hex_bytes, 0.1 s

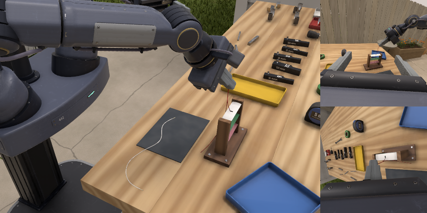R 157 383 605, 56 75 34, -43 62 -66, 0. L 26 311 880, 59 7 -81, -80 -6 -59, 110. Camera 1392, -1 60 80, 100 2 0

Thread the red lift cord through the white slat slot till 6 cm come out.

80280D81B800800800FFF800800800800800800000
